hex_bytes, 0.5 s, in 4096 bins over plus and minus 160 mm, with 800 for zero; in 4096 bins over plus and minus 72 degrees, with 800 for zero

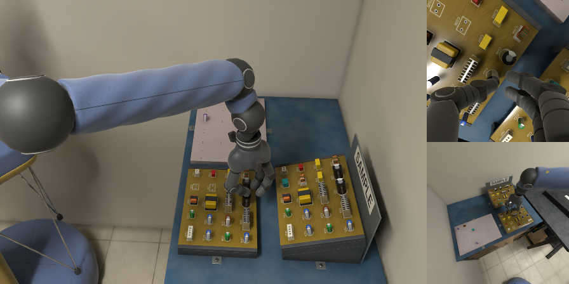R 100 859 760, 7 100 4, 89 -8 45, 11, tips 0 -11 170, 15 22 178, -15 22 178. Base. Camera 928, 0 67 74, 100 0 0

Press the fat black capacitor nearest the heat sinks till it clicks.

7EC8F2721800800800BF6800755833800800800800800800800800800
